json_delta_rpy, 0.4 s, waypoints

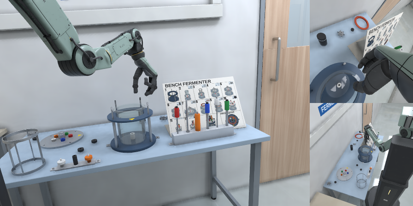R 438 457 255, -35 -13 -93, 89 25 -37, 41, tips 19 25 149, 30 89 151, 8 82 148, -13 49 79. Base. Camera 340 -532 439, 15 96 -24, 98 -18 -8

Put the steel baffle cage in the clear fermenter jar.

{"arm": {"position": {"x": -0.1, "y": 0.0, "z": -0.1}, "grip": 0.71, "thumb": {"thumb_x": 0.4, "thumb_y": -37.7, "thumb_z": -1.4}, "index": {"index_x": -10.0, "index_y": 36.1, "index_z": -2.2}, "middle": {"middle_x": -0.1, "middle_y": -29.6, "middle_z": -55.0}, "ring": {"ring_x": -0.6, "ring_y": 0.4, "ring_z": -0.7}}, "base": {"forward": 0.1, "left": 0.0, "turn_left": 0.0}}
